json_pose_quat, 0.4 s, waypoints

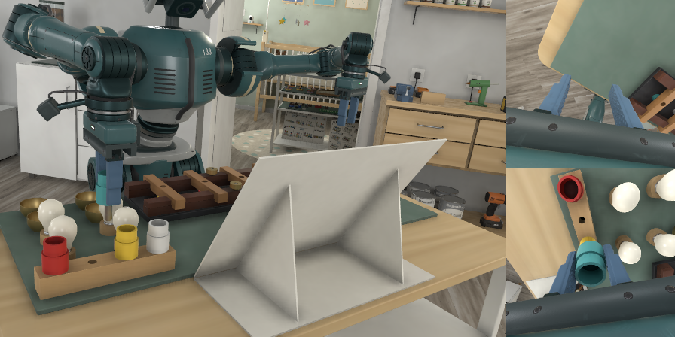R 585 -374 156, 1 0 -100, -100 2 -1, 37. L 362 386 190, 0 0 -100, 34 -94 1, 56. Base. Camera 1290 -630 444, -76 58 -30, 58 81 10
{"right": {"position": [0.585, -0.374, 0.156], "rotation": [0.003, -0.701, 0.713, -0.002], "gripper": 0.037}, "left": {"position": [0.362, 0.386, 0.190], "rotation": [0.003, 0.985, 0.170, 0.001], "gripper": 0.056}, "base": [0.000, 0.000, 0.000]}

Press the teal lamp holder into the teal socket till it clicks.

{"right": {"position": [0.520, -0.224, 0.169], "rotation": [0.001, -0.701, 0.713, 0.000], "gripper": 0.001}}
